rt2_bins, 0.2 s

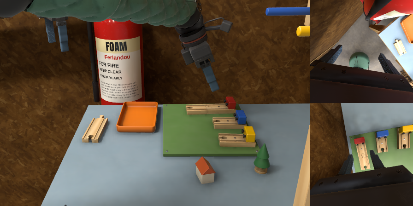R 1116 -207 97, 34 -20 -92, -50 -86 0, 50. L 814 134 180, 0 0 -100, 0 -100 0, 110. Camera 545 -829 427, 48 77 -43, 84 -54 -2

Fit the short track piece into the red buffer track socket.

0 128 128 144 128 127 128 139 128 128 128 128 128 128 0
